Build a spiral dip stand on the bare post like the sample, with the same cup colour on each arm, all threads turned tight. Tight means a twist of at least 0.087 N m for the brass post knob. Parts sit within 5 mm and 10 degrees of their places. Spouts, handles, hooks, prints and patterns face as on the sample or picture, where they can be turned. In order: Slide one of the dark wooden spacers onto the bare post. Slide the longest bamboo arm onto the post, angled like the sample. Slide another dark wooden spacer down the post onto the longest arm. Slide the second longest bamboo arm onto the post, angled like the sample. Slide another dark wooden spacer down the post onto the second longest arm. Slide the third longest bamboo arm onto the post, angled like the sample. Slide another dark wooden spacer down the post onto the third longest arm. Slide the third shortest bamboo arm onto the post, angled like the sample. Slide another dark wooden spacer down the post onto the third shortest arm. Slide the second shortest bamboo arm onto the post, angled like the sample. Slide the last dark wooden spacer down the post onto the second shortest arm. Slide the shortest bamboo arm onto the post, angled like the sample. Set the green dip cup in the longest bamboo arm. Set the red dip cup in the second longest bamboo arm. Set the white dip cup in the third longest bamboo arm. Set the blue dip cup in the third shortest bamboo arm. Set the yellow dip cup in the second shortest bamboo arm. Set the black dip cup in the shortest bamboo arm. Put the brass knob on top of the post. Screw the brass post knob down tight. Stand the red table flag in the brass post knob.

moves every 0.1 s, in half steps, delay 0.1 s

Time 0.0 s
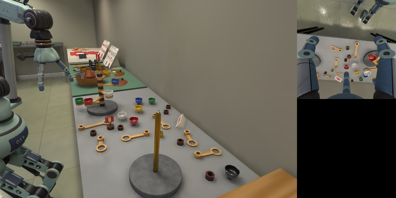C524 R393564439500600500501500600142t500418647i571541647m429541647e311488464

hold
R500496500
R500484500e500486500
R500470500e499470499
R501458499e499460499
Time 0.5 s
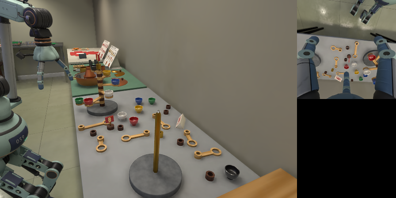C524 R393561439500600500501500600142t500418647i571541647m429541647e311487464

R503450500e499460499
R501450501e499460499
R500456500e499460499
R500460500500500500500e500458500
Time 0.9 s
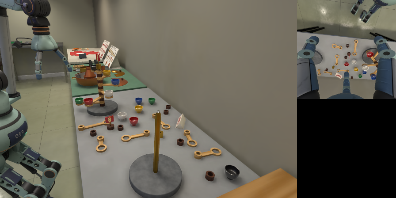C524 R393550439500600499501501600142t500418647i571541647m429541647e311479464

R500458500e499458499
R500458500e500458500
R500456500e500456500
R501458499e500454500
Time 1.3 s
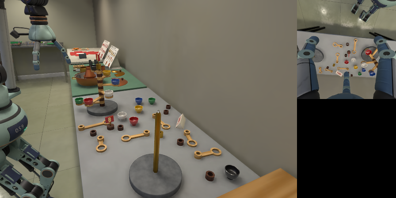C524 R393541439500600499501501600142t500418647i571541647m429541647e311470464

R501458499e500452500
R500464500e501452499
R499472501e501452499
Re501466499
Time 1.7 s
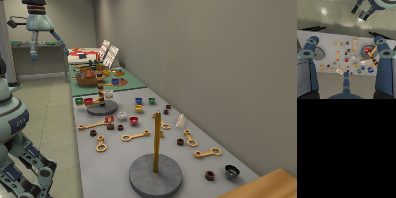C524 R393532439500600499501501600142t500418647i571541647m429541647e311460464

hold
hold
R494498500
hold
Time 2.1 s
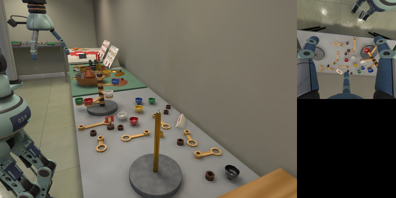C524 R393532439500600499501501600142t500418647i571541647m429541647e312455464

hold
B501499501
B501497502
B502493505
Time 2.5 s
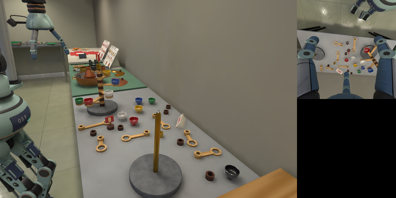C524 R393532439500600499501501600142t500418647i571541647m429541647e311455463

B504489508
B506485511
B507482513
B508479515
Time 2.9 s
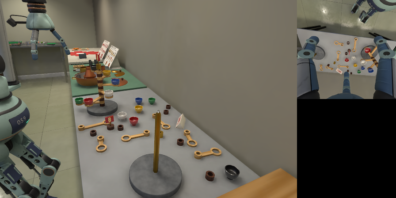C524 R396532436500600499498501600142t500418647i571541647m429541647e313455459

B509476518
B510473520
B512470522
B513468523
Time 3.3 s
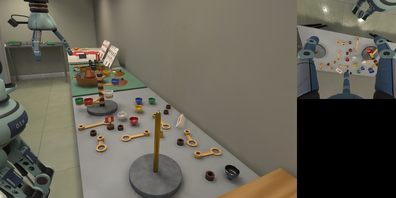C524 R401532430500600499492501600142t500418647i571541647m429541647e317455449

B513466524
B514464526
B515463527
B515462528
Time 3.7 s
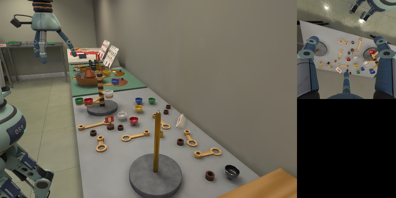C524 R409532422500600499485501599142t500418647i571541647m429541647e324455435

B515462528
B515462528
B515462528
B515462528
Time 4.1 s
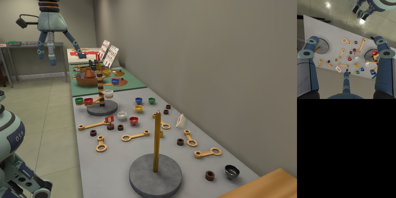C524 R419532414500600499477501597142t500418647i571541647m429541647e332455420

B515463527
B514463527
B513465525
B513467524
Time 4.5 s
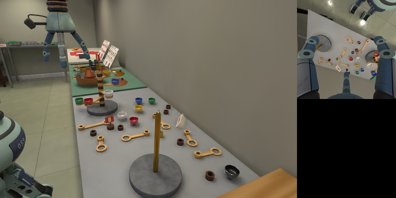C524 R429532407500600499469501595142t500418647i571541647m429541647e342455406

B512470522
B511473520
B510475518
B508478516
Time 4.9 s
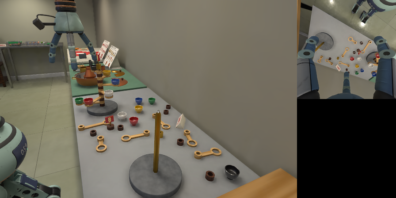C524 R437532402500600499463501593142t500418647i571541647m429541647e351455395

B507481514
B506485511
B505488509
B503492506
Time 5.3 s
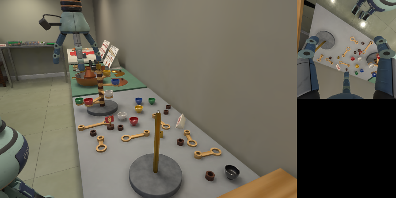C524 R443532399500600500459500591142t500418647i571541647m429541647e357455388

B501495503
hold
hold
hold
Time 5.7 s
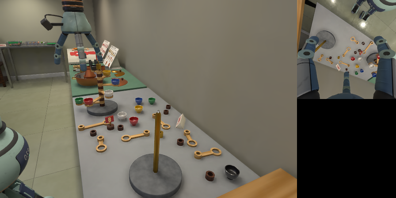C524 R444532398500600500458500591142t500418647i571541647m429541647e359455386

hold
hold
hold
hold
R498514510t500504500i496498500m504498500
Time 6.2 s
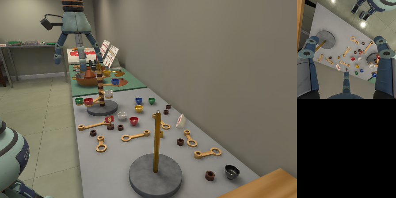C524 R444532398500600499458501591142t500418647i571541647m429541647e359455386

R495530521t500512500i490494500m510494500
R490554536i490494500m510494500
R486574552t500510499i491495499m509495499
R484584559500498500500t500506500i491495500m509495500
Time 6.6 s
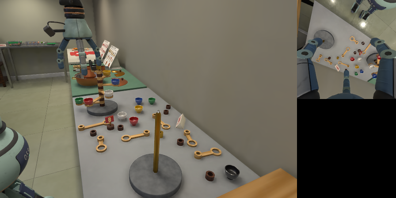C524 R442538403500600499458501591127t500428647i562536647m438536647e360456386

R482588560t500505500i490495500m510495500
R482590560t500505500i490494500m510494500
R482588560t500507500i490494500m510494500
R482588560t500508500i490494500m510494500
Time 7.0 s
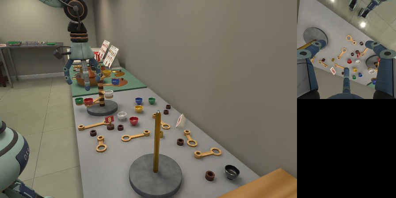C524 R439557416500600499457501590105t500436647i551530647m449530647e367456388

R481590562t500508500i490494500m510494500
R482590560t500508500i490494500m510494500
R482590560t500508500i490494500m510494500
R482590560t500509500i491495500m509495500
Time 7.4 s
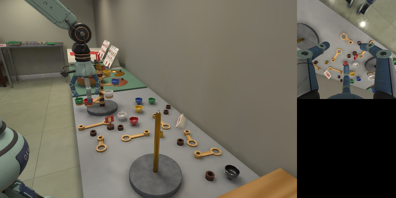C524 R435577429500600499457501590080t500446647i539523647m461523647e378459395

R482590560t500511500i495497500m505497500
R482590560t500512500i496498500m504498500
R482590560t500508500i499499500m501499500
R481590559t500508498i487493496m513493496
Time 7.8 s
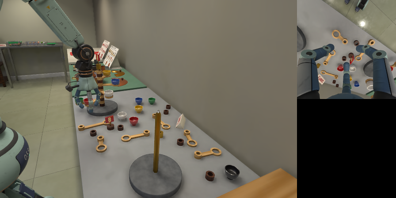C524 R431596442500600499457501590060t500458647i531518647m469518647e390466408

R483590557t500504500i499500500m501500500
R484592553503502500500t500510497i489494496m511494496
R486592549503504500500t500501501i505503502m495503502
R489582538i505503501m495503501
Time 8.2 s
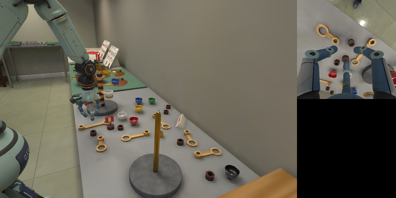C524 R427616454500600499458501591045t500467646i525515645m475515645e400477423

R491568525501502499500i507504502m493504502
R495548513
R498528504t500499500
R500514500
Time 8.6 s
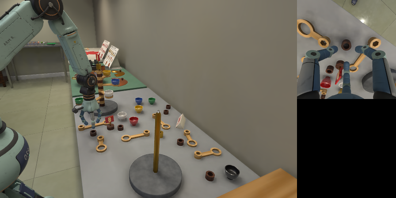C524 R425631460500600500459500591052t500466647i529517647m471517647e405488434

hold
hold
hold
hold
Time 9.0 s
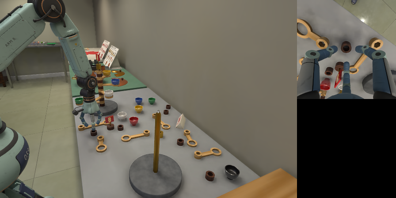C524 R425633460500600500459500591052t500466647i529517647m471517647e406490435

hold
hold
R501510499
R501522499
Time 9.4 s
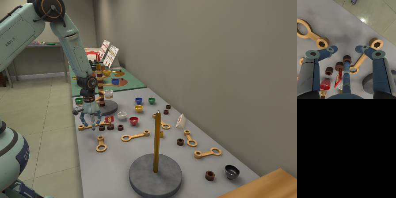C524 R425633460500600500459500591052t500466647i529517647m471517647e406490435

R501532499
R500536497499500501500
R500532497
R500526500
